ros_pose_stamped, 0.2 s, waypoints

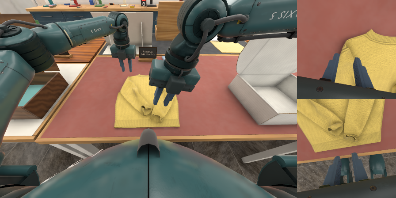R 310 -40 140, -1 20 -98, 0 -98 -20, 23. L 591 118 78, 0 0 -100, -10 -100 0, 30. Base. Head 0 49. Camera 107 0 380, 66 0 -75, 0 -100 0
right_pose: {position: {x: 0.3095, y: -0.0401, z: 0.1400}, orientation: {x: -0.995, y: 0.002, z: 0.007, w: 0.103}}
right_gripper: {position: 0.0234}
left_pose: {position: {x: 0.5908, y: 0.1180, z: 0.0780}, orientation: {x: 0.999, y: -0.049, z: -0.001, w: 0.000}}
left_gripper: {position: 0.0303}
base: {forward: 0.0000, left: 0.0000, turn_left: 0.000}
head: {pan: 0.000, tilt: 0.851}

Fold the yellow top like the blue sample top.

right_pose: {position: {x: 0.3091, y: -0.0016, z: 0.1345}, orientation: {x: -0.996, y: 0.002, z: 0.006, w: 0.085}}
left_pose: {position: {x: 0.5908, y: 0.1183, z: 0.0779}, orientation: {x: 0.999, y: -0.049, z: -0.001, w: 0.001}}
